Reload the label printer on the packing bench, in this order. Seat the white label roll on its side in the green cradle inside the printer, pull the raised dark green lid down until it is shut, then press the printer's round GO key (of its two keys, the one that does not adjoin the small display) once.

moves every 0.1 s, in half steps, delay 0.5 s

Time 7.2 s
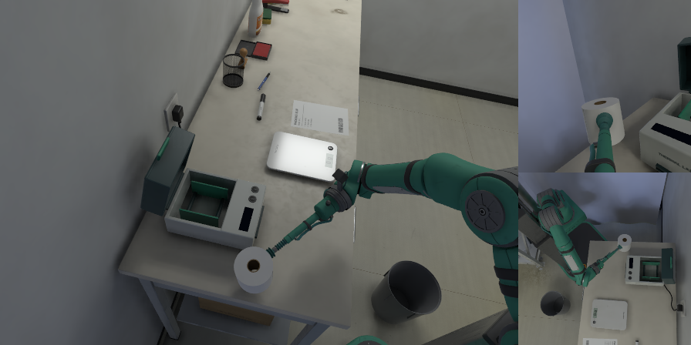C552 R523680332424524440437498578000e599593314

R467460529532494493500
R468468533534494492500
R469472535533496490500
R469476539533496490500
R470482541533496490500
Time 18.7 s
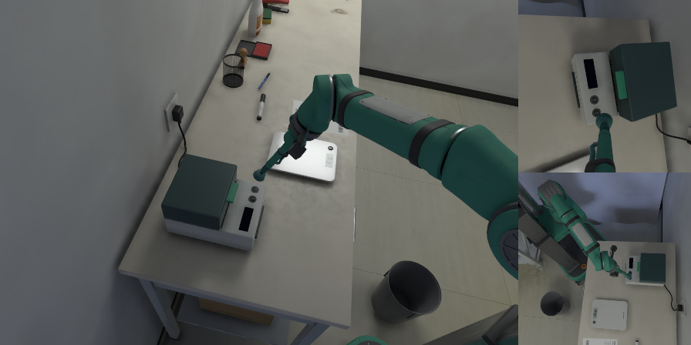C552 R518671381463593508409462518040e590576293

hold
hold
hold
hold
R499500498
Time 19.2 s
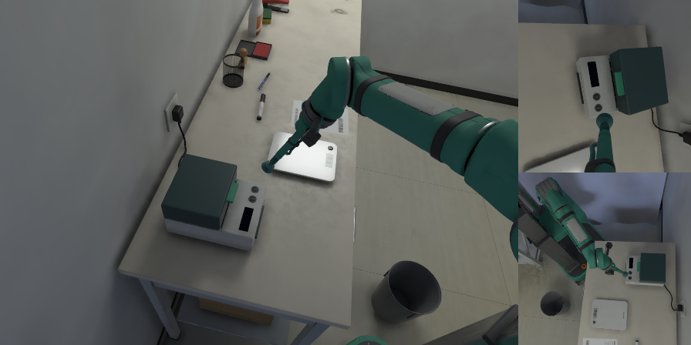C552 R521663381463593507409463518040e593574291

hold
R499498498
hold
hold
hold
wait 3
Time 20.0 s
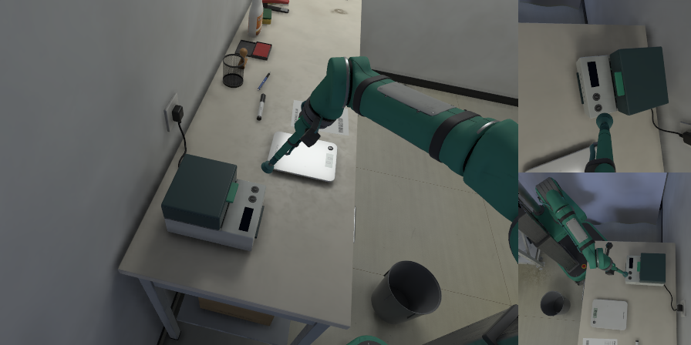C552 R521663381464593507409463518040e593574291

hold
hold
hold
hold
hold
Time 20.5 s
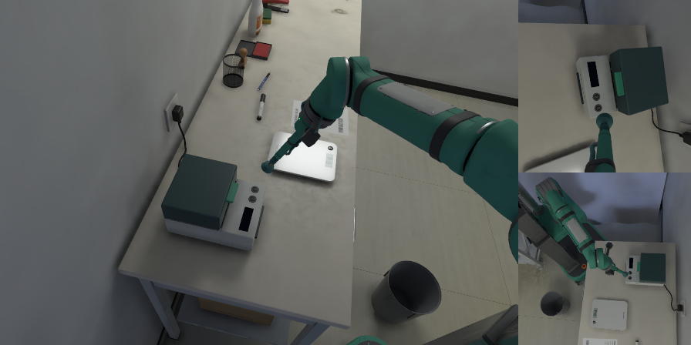C552 R521663381464593507409463518040e593574291

done
